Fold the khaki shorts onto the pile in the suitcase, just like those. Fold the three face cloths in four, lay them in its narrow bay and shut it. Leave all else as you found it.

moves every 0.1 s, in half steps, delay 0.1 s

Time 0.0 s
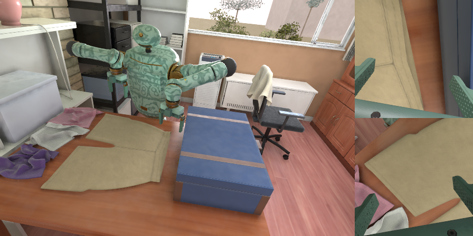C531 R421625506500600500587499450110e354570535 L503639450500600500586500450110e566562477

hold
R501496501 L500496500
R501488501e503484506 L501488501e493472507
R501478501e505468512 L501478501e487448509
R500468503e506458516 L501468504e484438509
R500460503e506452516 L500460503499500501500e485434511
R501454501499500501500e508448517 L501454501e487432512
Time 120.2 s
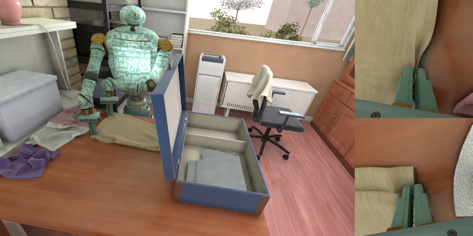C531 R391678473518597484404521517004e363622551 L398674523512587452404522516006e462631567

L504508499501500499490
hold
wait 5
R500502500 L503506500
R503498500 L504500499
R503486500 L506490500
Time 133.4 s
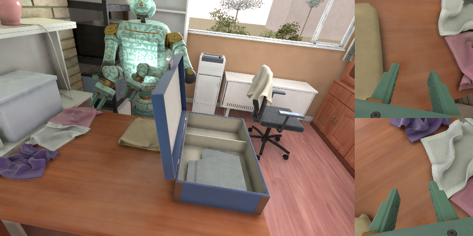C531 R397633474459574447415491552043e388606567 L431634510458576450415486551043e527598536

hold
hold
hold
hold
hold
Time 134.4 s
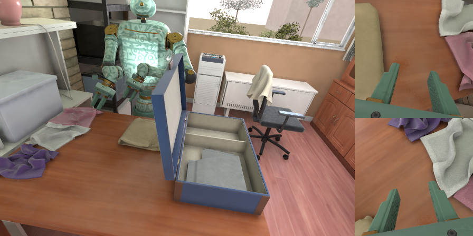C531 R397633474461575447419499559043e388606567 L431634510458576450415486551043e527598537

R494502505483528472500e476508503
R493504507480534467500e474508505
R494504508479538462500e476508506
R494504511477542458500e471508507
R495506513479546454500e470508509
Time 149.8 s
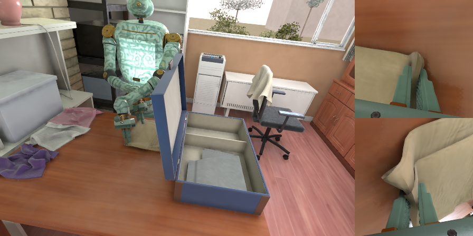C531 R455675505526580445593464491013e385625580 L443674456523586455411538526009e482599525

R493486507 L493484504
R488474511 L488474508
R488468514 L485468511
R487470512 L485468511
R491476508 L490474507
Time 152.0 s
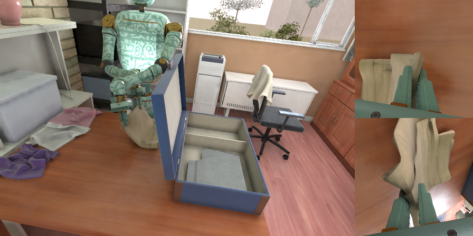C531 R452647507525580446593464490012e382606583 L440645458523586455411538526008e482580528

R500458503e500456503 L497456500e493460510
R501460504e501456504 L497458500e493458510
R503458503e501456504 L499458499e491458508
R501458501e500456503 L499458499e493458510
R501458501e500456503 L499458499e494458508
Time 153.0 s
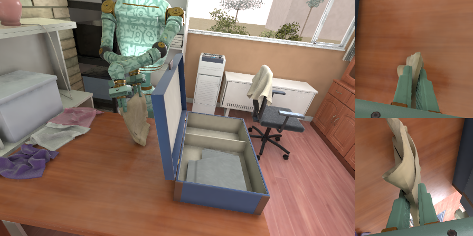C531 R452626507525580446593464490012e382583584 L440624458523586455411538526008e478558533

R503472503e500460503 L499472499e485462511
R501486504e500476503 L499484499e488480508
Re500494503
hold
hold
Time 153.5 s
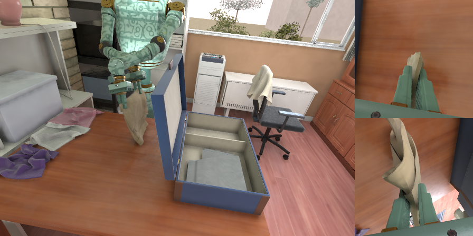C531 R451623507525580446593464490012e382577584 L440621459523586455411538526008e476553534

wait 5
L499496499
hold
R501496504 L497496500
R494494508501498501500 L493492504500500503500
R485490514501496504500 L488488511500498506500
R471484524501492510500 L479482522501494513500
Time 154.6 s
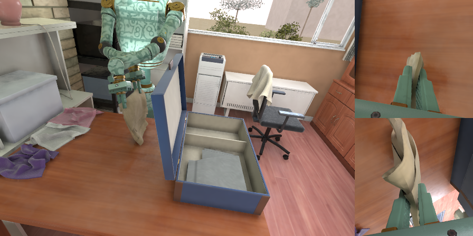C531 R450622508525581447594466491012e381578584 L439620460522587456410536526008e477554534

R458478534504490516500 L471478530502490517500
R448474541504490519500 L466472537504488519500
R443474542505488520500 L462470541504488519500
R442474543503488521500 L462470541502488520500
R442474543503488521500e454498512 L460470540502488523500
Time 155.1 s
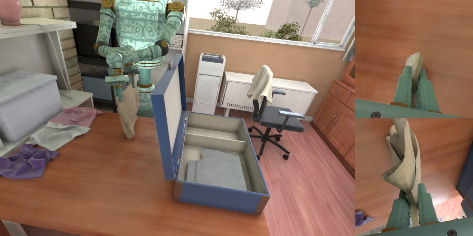C531 R438617517517585450598480499012e373579588 L431615468513590459404522518008e481558536

R443474542502488520500 L463470540502488523500
R445474540502486520500 L465470538503486521500
R452474534502486520500 L475470532502484520500
R460472524501484518500 L484470523501484518500
R467470512499480517500 L498470513499482517500
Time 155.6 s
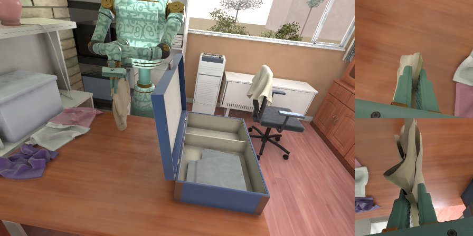C531 R423609527507588453599499513011e360578591 L423607477500592461400503505008e484564539

R476472501499480514500 L511470503499478514500
R485472492498478513500 L523468495498476513500
R491470487500476511500 L532468490498474513500
R495472483500474511500 L536470489497474511500
R495470477497474511500 L537468487497474511500
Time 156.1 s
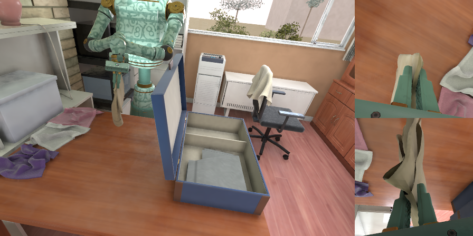C531 R418602524507588453594510534011e355573587 L429600476498591460402491484008e488566540

R495470477495474510500 L540468487498474510500
R495470477497474508500 L539470489498474510500
R495470477498474510500 L537470490495474510500
R497470476495474510500 L536470491495472510500
R498470474495474510500 L536470491495472510500
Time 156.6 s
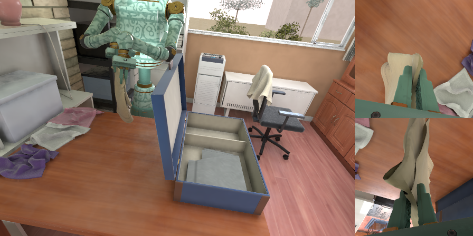C531 R417594517511587452582519554011e353567580 L439592474499590457410481462008e493568541

R497470473495474510500 L536470494494474508500
R497470473494474508500 L536470494494474508500
R497470473494474508500 L536470494494474508500
R498470472494474508500 L534470496494474508500
R500470470493474507500 L533472497493474507500
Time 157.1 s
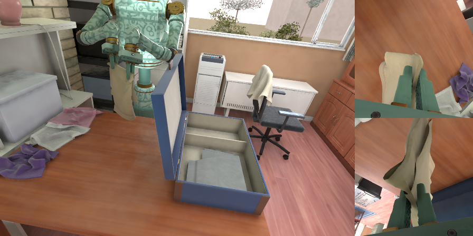C531 R417588510515586451567528569010e351561576 L447585472502588453421473445008e495569543

R500470470491476508500 L533472497493474507500
R500470470491476508500 L530472497493474507500
R501472472493476507500 L528472498494476505500
R501476475494478505500 L526476498494478505500
R501482483496486504500 L518482499496484504500
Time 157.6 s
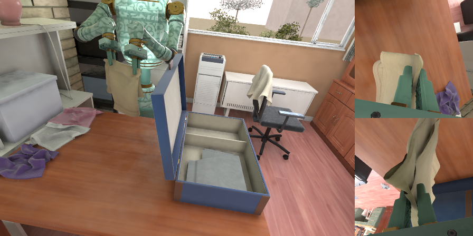C531 R417580501521584450546537581010e351555571 L456578471508585449439464430008e494571544

R499488490497492503500 L513490502497490503500
R499494496499496501500 L507494502
hold
hold
hold
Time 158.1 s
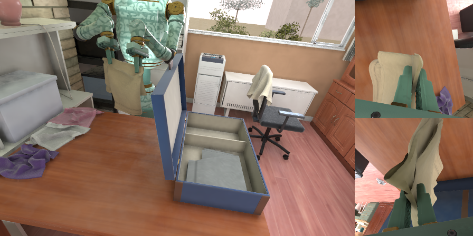C531 R417579500522583449543538582010e351554570 L457577472510585448442462428008e493571545

hold
hold
hold
hold
hold
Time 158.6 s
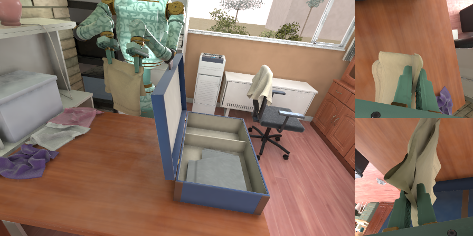C531 R417579500522583449543538582010e351554570 L457577472510585448442462428008e493571545

R501498501 L499498501
R503498500 L496498504
hold
R501500501
hold
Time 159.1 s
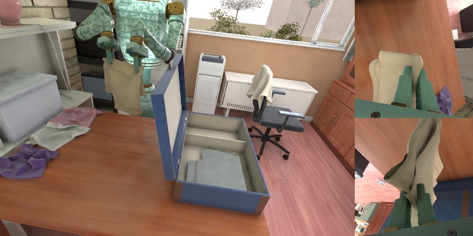C531 R418579499522583449543538582010e351554570 L457577472510585448442462428008e493571545

hold
R501498501
hold
B498501500
B493502499
B485504497
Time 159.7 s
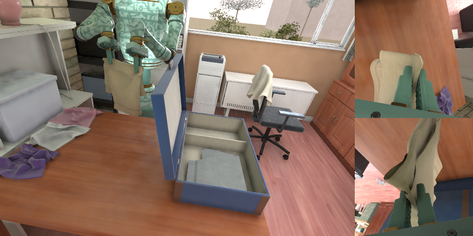C531 R418579499522583450543538582010e352554571 L457577472510585448442462428008e494571546

B476507496
R503494509 B468510495
B461512494
B456514492
B449516491
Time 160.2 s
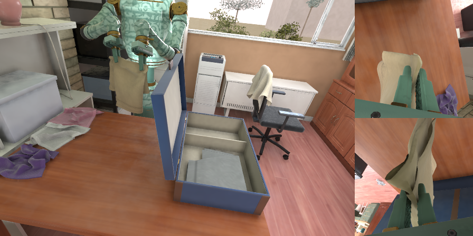C531 R425579514521583449544538581010e361554588 L463577486509585448441462429008e502571560

B446517491
B442518491
B438519490
B435519489
B436520489
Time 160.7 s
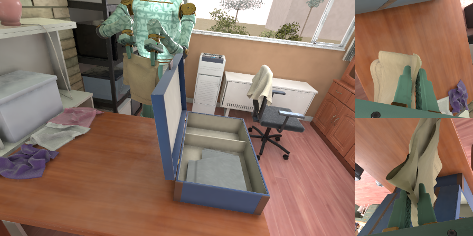C531 R438579541519583448547538579010e377554619 L476577512507585448438462431008e517571586

B437520490
B439519490
L500500497500498500500 B441518490
B444517490
B449515492
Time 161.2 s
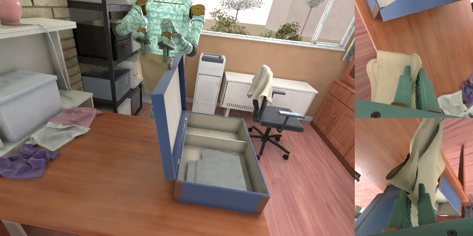C531 R454579570517583448550538578010e396554649 L490577539505585447436462433008e534571611

B454514493
B462512494
B469510495
B476507496
B483505497
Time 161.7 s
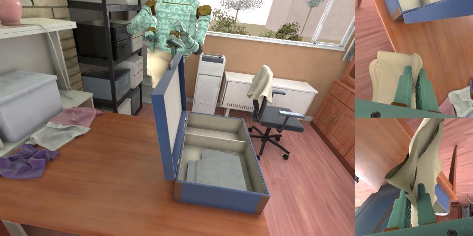C531 R465579589516583447552538576010e407554668 L501576557504585447435462435008e545571626

B492503498
B499504500
B503509500
B506517500
B509526500
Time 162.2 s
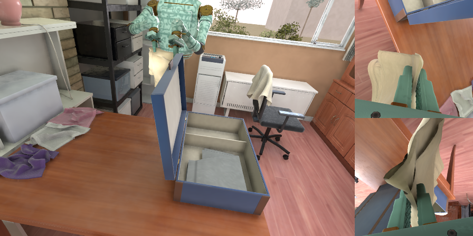C531 R468579590516583447552538576010e411554667 L503576558504585447434462435008e549571625

B511534500
B513541500
B515548500
B517553500
B519559500
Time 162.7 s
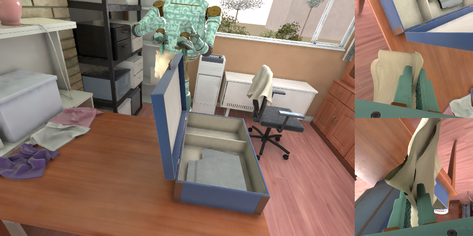C531 R485579576516583447552538576010e430554652 L520576544504585447434462435008e567571610

B521563500
B521566501
B522568501
B522569500
B522569500
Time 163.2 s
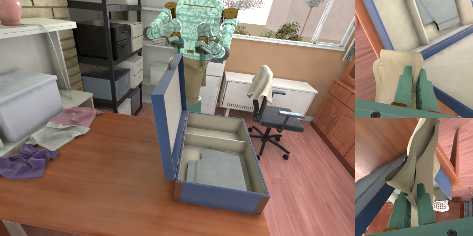C531 R510579555516583447552538576010e452554633 L545577523504585447434462435008e589571592

B521566500
B521565500
B520561500
B518556500
B517551500
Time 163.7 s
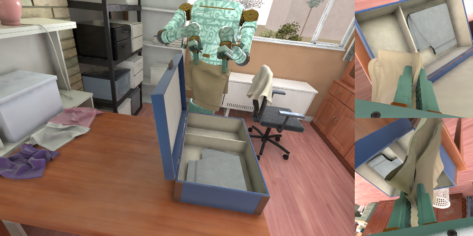C531 R541579529516584447552538576010e485554606 L576577497504585447434462435008e622571564

B515545501
B512538501
B510531500
B507523500
B504514500
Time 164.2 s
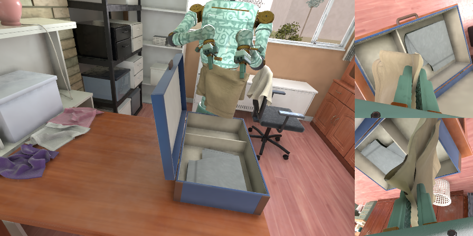C531 R558579515516584447552538576010e500554593 L593577483504585447434462435008e638571551

hold
hold
hold
hold
hold
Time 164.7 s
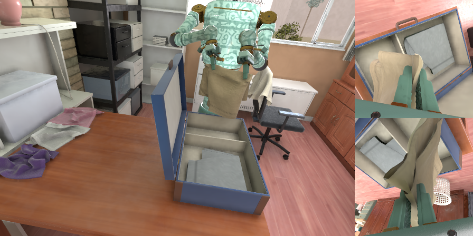C531 R559579514516583447552538576010e501554592 L595576482504585447434462435008e639571551

L503500500
hold
hold
hold
hold
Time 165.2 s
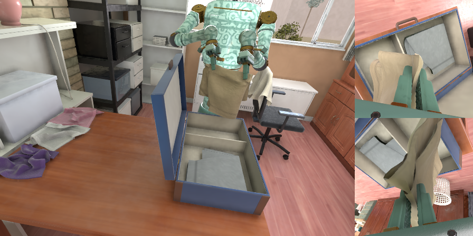C531 R559579514516583447552538576010e501554592 L595577482504585447434462435008e639571551

hold
hold
hold
hold
hold
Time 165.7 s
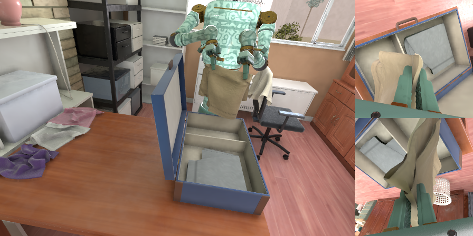C531 R559579514516583447552538576010e501554592 L595577482504585447434462435008e639571551

hold
B500502499
B502510497
B505522495
B508534492
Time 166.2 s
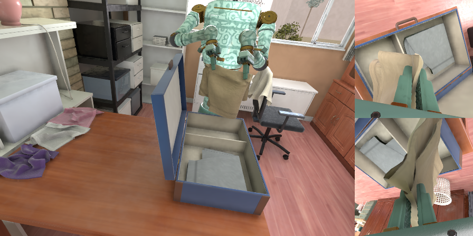C531 R560579514516583447552538576010e503554591 L595576482504585447434462435008e640571550

B509544489
B511551487
B512555486
B512555486
B512554486
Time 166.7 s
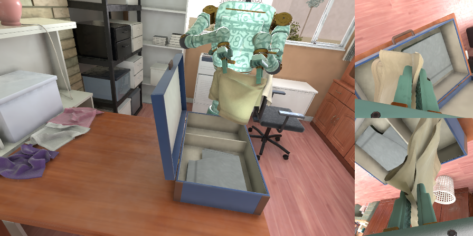C531 R577579500513583447556538574010e525554579 L611577466501585447431462438008e660571531

B511549487
B509540490
B506530492
B504517495
B501507497
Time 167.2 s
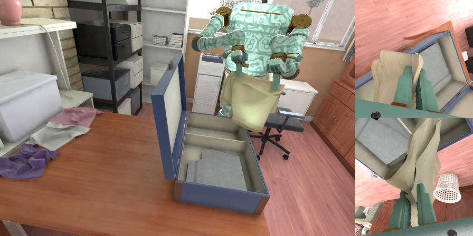C531 R591579488511584446558538572010e539554571 L623577453499585447429462440008e673571517

B500505497
B500509493
B500516488
B500523484
B500529479
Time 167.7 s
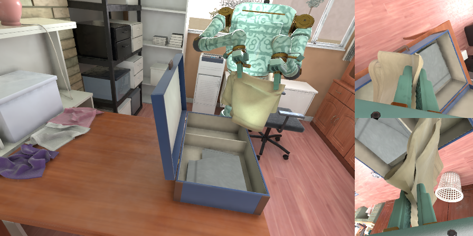C531 R591579487510583446560538570010e544554571 L623577451498585447427462442008e676571513

B501534475
B501538471
B501543468
B501547465
B501551462
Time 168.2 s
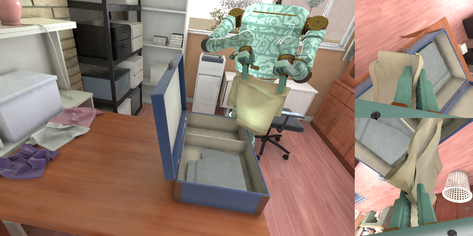C531 R597579483504583445567538563010e560554571 L625577444493585447422462450008e684571499

B501552461
B501554460
B502557458
B502557457
B502556458
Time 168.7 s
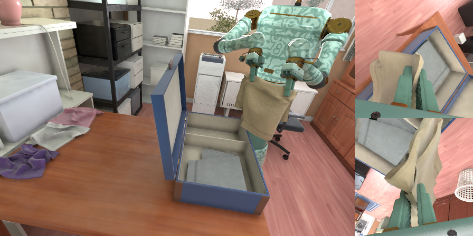C531 R605579476496583445576538553010e581554569 L627577433485585449415462462008e694571479

B501555459
B501555459
B501552461
B502551463
B501546466
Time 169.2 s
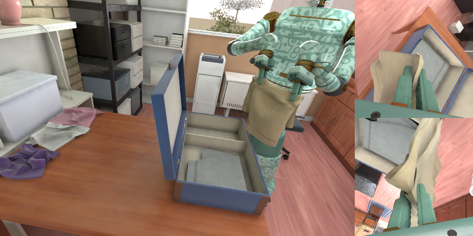C531 R612579467488583446583538541010e602554563 L627577422477585452411462475008e700571458

B501542468
B501538471
B500533476
B500527480
B500522484
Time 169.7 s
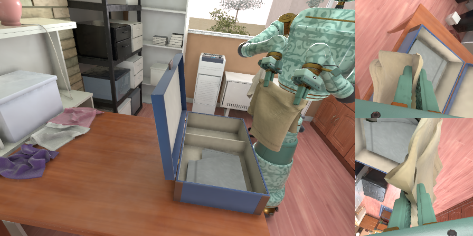C531 R616579461482584448587538532010e615554557 L626577414472585455409462485008e702571443

B500516488
B500510493
B500504497
B502504497
B505508493
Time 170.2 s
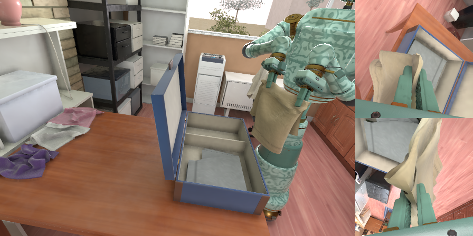C531 R617579459481584449588538529010e618554556 L626577412471585456408462488008e702571439

B508515487
L500502494500502500500 B511521482
L502500496 B514527477
B517531473
B520536469
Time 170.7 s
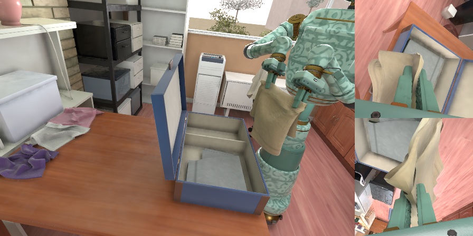C531 R614579453477583450589538524010e621554549 L619577406468585458408462494008e697571427

B522541465
L500500497 B524545462
B527548459
B528550457
B529551455
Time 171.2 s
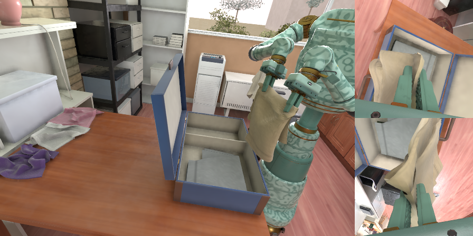C531 R605579442471583453592538511010e625554536 L604577394463585462408462506008e682571404

B530554453
B531554454
B531554453
B530553454
B529552455
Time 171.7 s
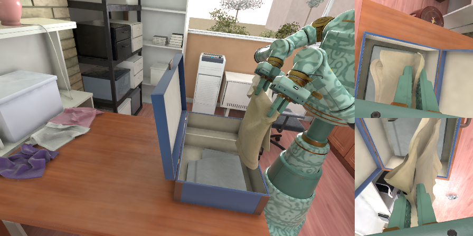C531 R591579430463584459592538496010e627554519 L582577383457585469410462522008e661571379

B528550457
B527548458
B525546461
B523542464
B521538468
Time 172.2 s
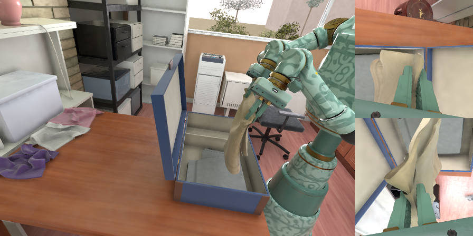C531 R577579422457584465590538482010e626554504 L561577377453585476415462536008e639571361

B518533472
B515528476
B512522481
B509517486
B505510491
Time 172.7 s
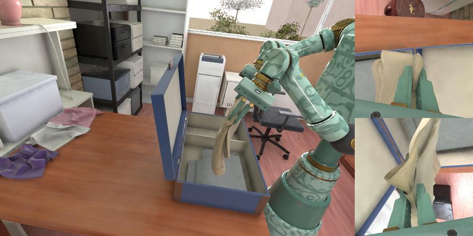C531 R568579418455584469588538473010e625554496 L548577374451585481418462543008e626571352

B503505496
hold
hold
hold
hold
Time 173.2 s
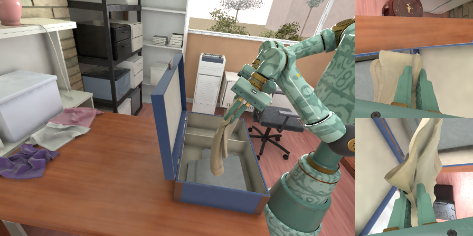C531 R567579417454583470588538472010e625554495 L547577374450585481419462544008e625571351

hold
hold
hold
hold
hold
R494498503500498500500 L499498501500498500500
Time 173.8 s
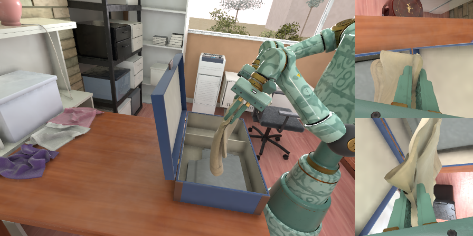C531 R567579417454583470588538472010e625554495 L547577374450585481419462544008e625571351

R486500508500496503500 L493500504500496503500
R471500513500492503500 L484502509500492503500
R458502517500488503500 L478504512500488503500
R447502522501486504500 L473502515500486503500
R444502525500484506500 L470504514501484504500
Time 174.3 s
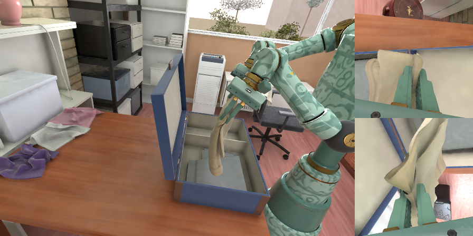C531 R560580420456583467589540479010e624553496 L543577376451584477416461538008e623569353

R443500523500484506500 L470504514501484504500
R443502523500484506500 L471504516501484504500
R443502523500484506500 L470502514501484504500
R444504525501486504500 L470506514503484506500
R447508522503488506500 L468510513503486506500
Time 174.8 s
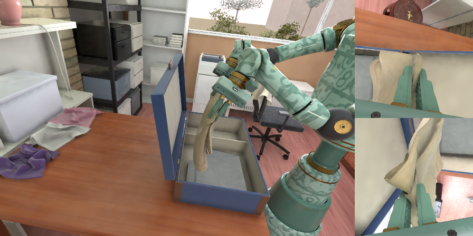C531 R543581427459582460590543495010e621548494 L533579380452583470412458523008e616562359

R448512518501490507500 L467514512501490507500
R450518514501492507500 L464518509501492507500
R453524511501496507500 L464524509501494507500
R459528508503498509500 L463530507501498507500
R463532507503500509500 L464534506501500507500
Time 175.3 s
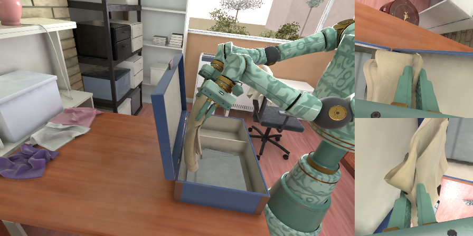C531 R531587430458580458588547501010e618546487 L525584383451581467413454516008e612556362

R472536505501500507500 L470536503
R476538503500502506500 L477540502501502504500
R484540504 L486540502
R491542503 L493542501
R499542501501500501500 L500540500
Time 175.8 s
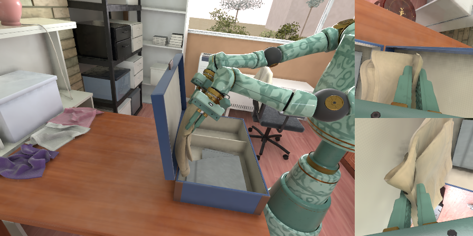C531 R524598431454579458586551501010e617545477 L518596383448579468414451516008e610551365

R504540499 L506540500
R510536499 L513538499
R517534498 L517536498
R524532497 L524532497
R528530495 L528528495
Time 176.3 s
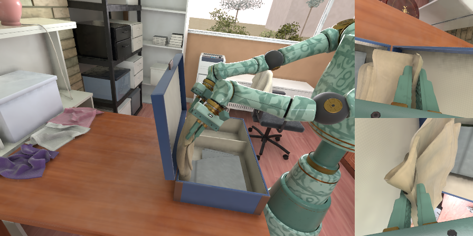C531 R527608430454579459586551501010e619550476 L521606383448579468415451516008e612556364

R530528497 L531528495
R531528495 L531528495
R533526497 L533528497
R533526497 L531528495
R533526497 L533526494
